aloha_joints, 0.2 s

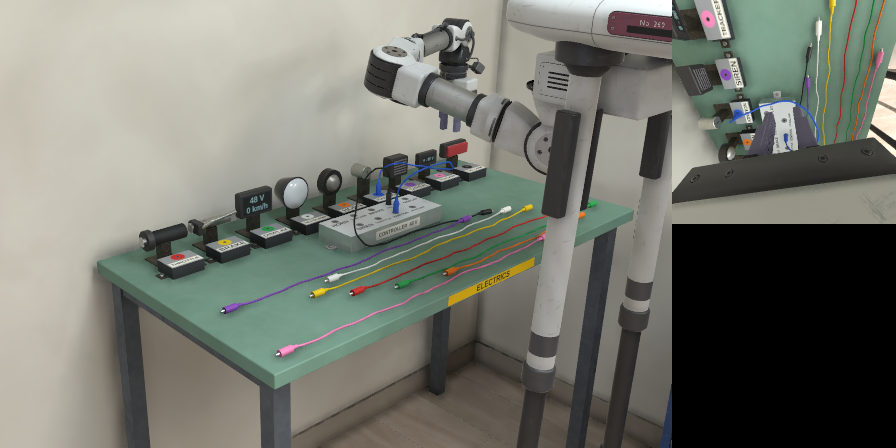R joints -23 104 84 99 -105 -94 5, 689 -237 229, 0 0 -100, -99 -14 0, 26. Torso joints 667. Base. Camera -554 1283 732, 68 -63 -37, -67 -74 1
[-0.405, 1.821, 1.464, 1.721, -1.837, -1.633, 0.093, 0.24, 0.667, 0.000, 0.000, 0.000]

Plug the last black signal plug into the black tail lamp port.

[-0.414, 1.792, 1.484, 1.763, -1.816, -1.611, 0.051, 0.24, 0.667, 0.000, 0.000, 0.000]
